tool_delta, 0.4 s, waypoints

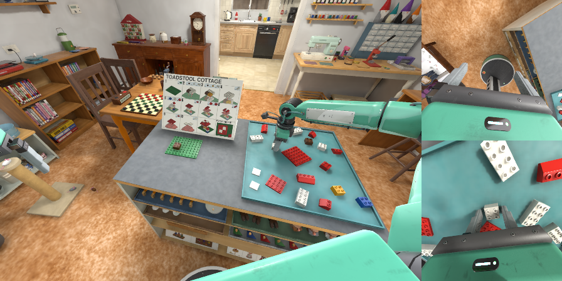R 322 533 536, -1 100 1, 33 -1 94, 46. L -449 296 187, 0 100 -1, 81 0 58, 110. Base. Camera 561, 0 68 73, 100 0 0

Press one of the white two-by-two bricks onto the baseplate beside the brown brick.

R499499502500500500460 L499500500 B500500500
